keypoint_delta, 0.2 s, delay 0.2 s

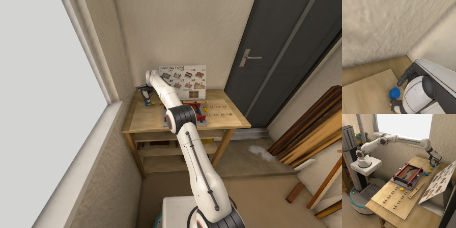R -205 557 804, 0 100 0, -55 0 84, 26, tips 21 33 176, 22 100 178, 9 62 105, -14 57 94, -30 55 85. Camera 601, 0 65 76, 100 0 0

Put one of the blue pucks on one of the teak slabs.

R500511500495501507504501494t500506500i499493500m500500501r500500500l500500500
